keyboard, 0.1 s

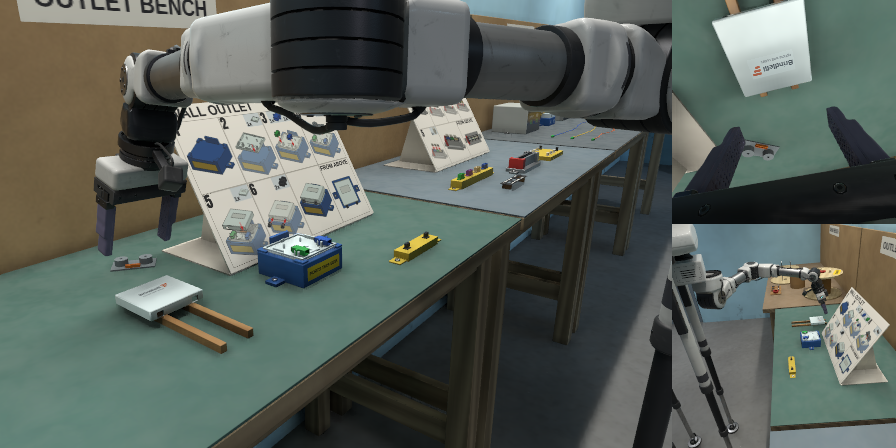R -287 241 684, -27 96 13, -60 -6 -80, 82. Base. Camera 1139, 0 31 95, 100 1 0

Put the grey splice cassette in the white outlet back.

> a15 f5 w19 i1 e7
